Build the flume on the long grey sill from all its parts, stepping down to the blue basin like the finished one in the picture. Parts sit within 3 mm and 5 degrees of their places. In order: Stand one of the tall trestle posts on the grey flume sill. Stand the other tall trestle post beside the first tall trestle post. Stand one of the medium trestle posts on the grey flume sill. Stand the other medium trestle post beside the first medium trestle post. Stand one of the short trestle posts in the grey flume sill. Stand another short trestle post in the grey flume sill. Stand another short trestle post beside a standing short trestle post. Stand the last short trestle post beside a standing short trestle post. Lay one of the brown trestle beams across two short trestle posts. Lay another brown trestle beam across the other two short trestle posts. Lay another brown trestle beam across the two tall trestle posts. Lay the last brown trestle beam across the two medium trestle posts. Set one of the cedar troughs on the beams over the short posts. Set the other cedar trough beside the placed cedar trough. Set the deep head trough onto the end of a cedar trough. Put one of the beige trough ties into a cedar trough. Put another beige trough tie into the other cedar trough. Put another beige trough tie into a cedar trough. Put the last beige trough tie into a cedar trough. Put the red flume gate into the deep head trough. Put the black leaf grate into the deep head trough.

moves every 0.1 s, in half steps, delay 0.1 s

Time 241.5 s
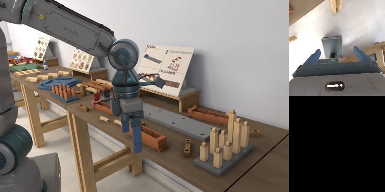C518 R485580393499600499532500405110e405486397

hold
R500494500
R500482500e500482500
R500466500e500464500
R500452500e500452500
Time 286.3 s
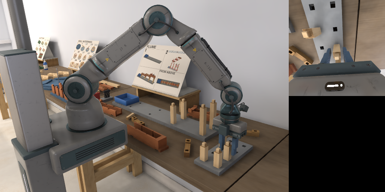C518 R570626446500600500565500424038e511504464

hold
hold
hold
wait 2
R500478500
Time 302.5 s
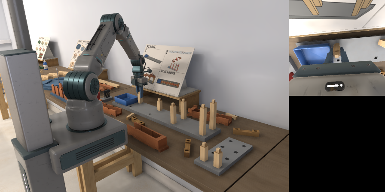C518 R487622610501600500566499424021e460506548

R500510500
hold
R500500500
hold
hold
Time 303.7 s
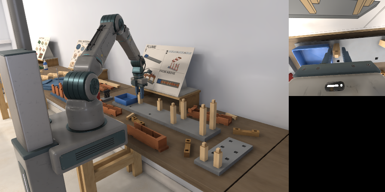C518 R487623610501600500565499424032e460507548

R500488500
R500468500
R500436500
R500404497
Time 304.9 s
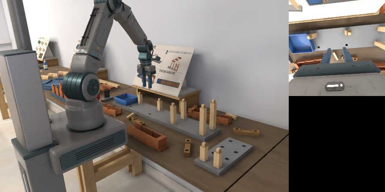C518 R502597574501600500565500424038e462481519

R553486377
R551486377
R551486377
R553486377
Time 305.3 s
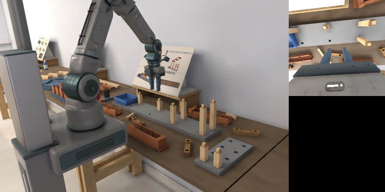C518 R512594549501600500565500424038e464475505

R553488377
R553494377497500500500
R553500377
R552508378
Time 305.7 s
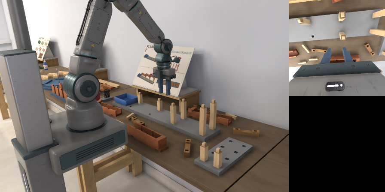C518 R522592523500600500566500425038e466472495

R552512376
R552514376
R553512377
R553512377
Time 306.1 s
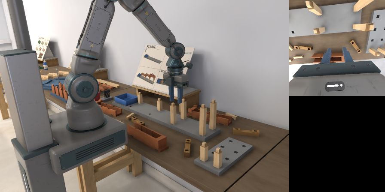C518 R532595498500600500566500424038e472473487

R551514377
R551512377
R552512378
R553512377
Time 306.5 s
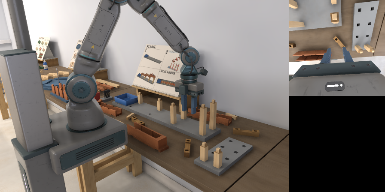C518 R543597473500600500566500424038e480476479

R552514376
R552512376
R551516380
R548526383
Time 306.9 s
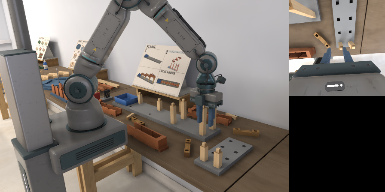C518 R553600448499600500566500424038e491483469

R540538403
R523550444
R509550481
R503536500
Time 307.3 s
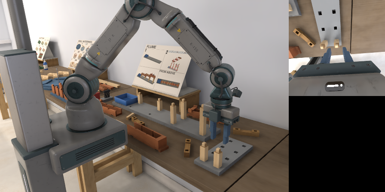C518 R558609435499600500566500424038e499491461

R500520500
R499510501
R499506501
hold
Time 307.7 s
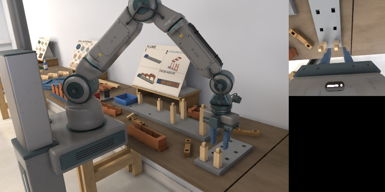C518 R558612435500600500566500424038e501492461

hold
hold
R499518501
R497538503
R497554503
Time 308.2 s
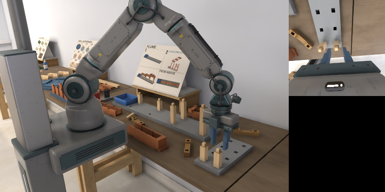C518 R558615435500600500566500424038e502494460

R499554501
R500542500
R500526500
R501514501500500500500
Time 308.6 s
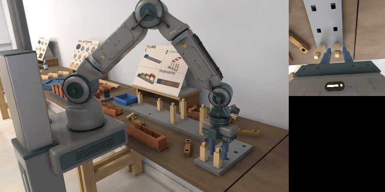C518 R558624435500600500566500424038e506498459

R499508501
R500504500
hold
R500500500500500500472
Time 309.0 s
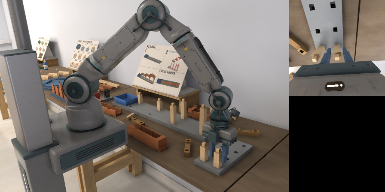C518 R558626435499600500566500424038e507499459

hold
hold
hold
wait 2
R500476500
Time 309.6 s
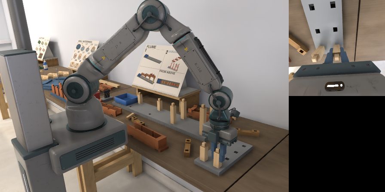C518 R558626435499600500565500424021e507499459

R499450501
R493414513e460452528
R487394529
R479386549
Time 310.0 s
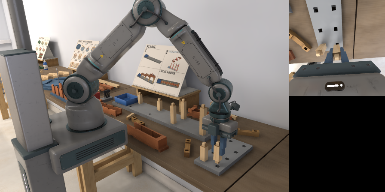C518 R557614437500600500565500424021e499490463

R468400566
R457440592
R449482612
R445510622
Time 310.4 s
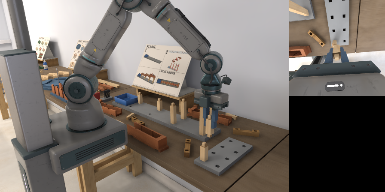C518 R550597452500600499565500424021e486480473

R445516622
R444518620
R444518620
R444518620
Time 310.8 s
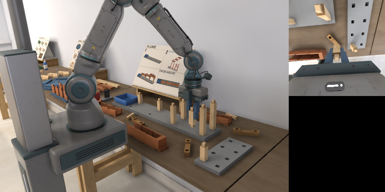C518 R539601477500600499565500424021e479476483

R444518620
R444518620
R444518623
R444518623
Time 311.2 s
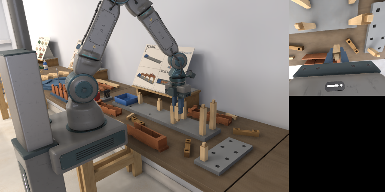C518 R528604501500600499565499424021e475476493

R444518620
R444518620
R444516620
R444518620
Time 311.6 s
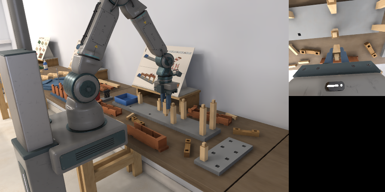C518 R517608526500600499565499424021e471478505

R444518620
R445518622501500501500
R445520616
R457526592
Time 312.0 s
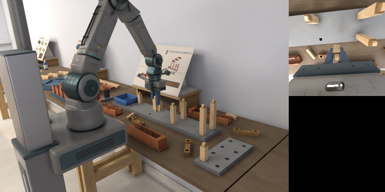C518 R506612551500600499565499424021e467482518

R471530563
R485528533
R493522513
R499512501
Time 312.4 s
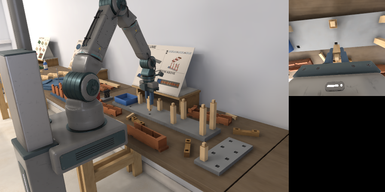C518 R501617563500600499565499424021e467487525

hold
hold
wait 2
R500502500
R500506500
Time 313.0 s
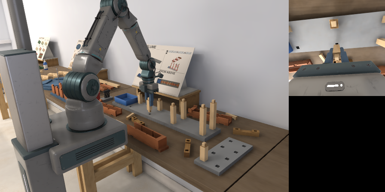C518 R501618563500600499565500424021e467487526

R501510501500500497500
R503512500
R500512500
R500512500
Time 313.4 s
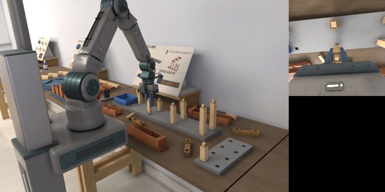C518 R501620563501600499565499424021e467489527

R500512500
R500512500
R501512499
R501512499
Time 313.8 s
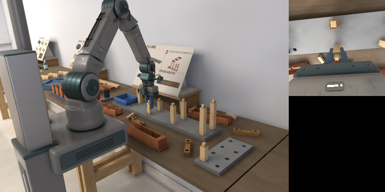C518 R501623563501600499565499424021e468490528

R500512500
R500512500
hold
R500500500
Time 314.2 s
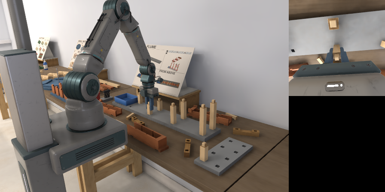C518 R501625563501600499565499424021e469491529

hold
hold
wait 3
R500500500500500500511
hold
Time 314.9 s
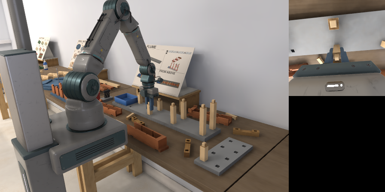C518 R501625563501600499565499424032e469491529

hold
R501484499
R501462499
R500428500
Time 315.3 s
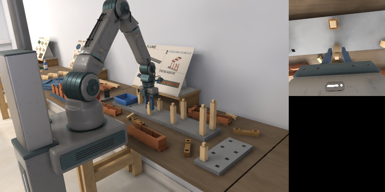C518 R501622563501600499565499424032e468489527

R499400499
R509394476
R523410444
R537440411
